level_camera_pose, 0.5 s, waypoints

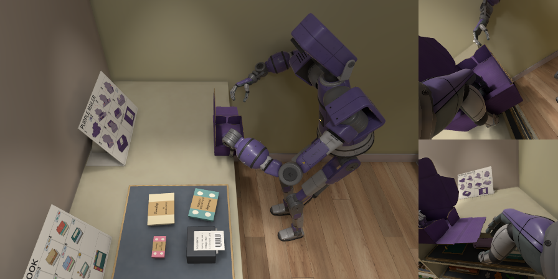R 192 1181 1399, -15 69 -71, -99 -10 11, 47, tips 15 16 124, 21 77 125, 4 78 125, -12 78 122. L 121 1191 1016, 0 100 0, 6 0 -100, 57, tips 15 -11 124, 21 -86 125, 4 -80 125, -12 -77 122. Base. Camera 2048, 1 74 67, 100 -1 0
R548795600485569429401490511047t500500500i500500500m500500500r500500500 L530798504500600500506500400057t500500500i500500500m500500500r500500500 B500500500

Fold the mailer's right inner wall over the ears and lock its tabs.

R549807585482567428402490515047i500501500 L531802503500600495507495400055i500503500m500500501
